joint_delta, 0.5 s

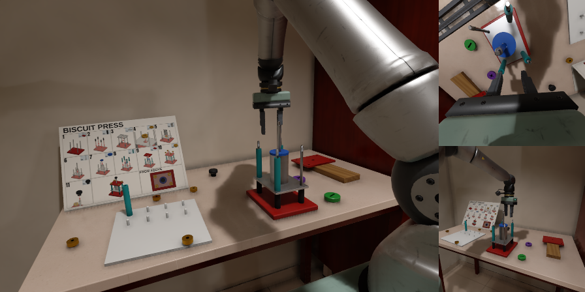R joints -17 36 -41 86 25 67 -7, 594 -105 226, 0 0 -100, 37 93 0, 40. Torso joints 517. Base. Camera -114 316 387, 92 -31 -24, -34 -94 -6

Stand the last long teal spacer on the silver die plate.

R380511499492508499615500 B500500500
